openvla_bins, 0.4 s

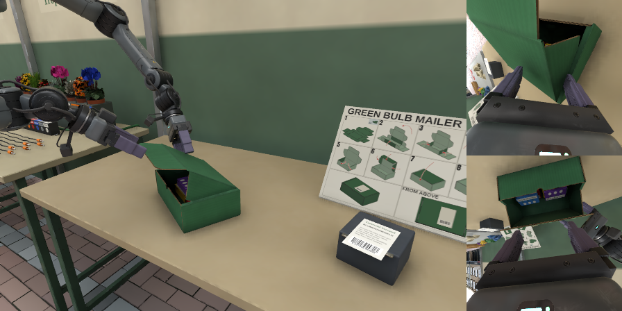R -253 -25 735, 70 42 57, -48 -32 82, 90. L -155 -1 919, 34 90 -27, -34 38 86, 83. Base. Camera 458, -3 -93 -37

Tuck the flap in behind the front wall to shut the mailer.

130 136 133 131 130 122 243 128 128 128 128 128 128 228 128 128 128
